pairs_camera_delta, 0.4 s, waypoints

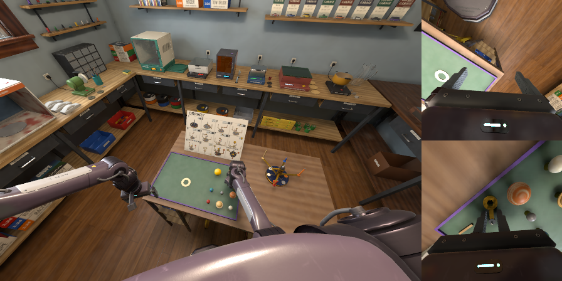R 132 275 869, 0 67 74, -74 50 -45, 22. L -331 289 700, 0 66 75, -97 19 -17, 110. Base. Camera 855, 0 -66 -75

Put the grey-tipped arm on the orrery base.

R: position x=+0 y=+3 z=+2 rotation rx=+0.1 ry=+0.0 rz=+0.0 grip=-22 | L: position x=+1 y=+0 z=+0 rotation rx=+0.0 ry=-0.1 rz=+0.0 | base forward=+0 left=+0 turn_left=+0.0
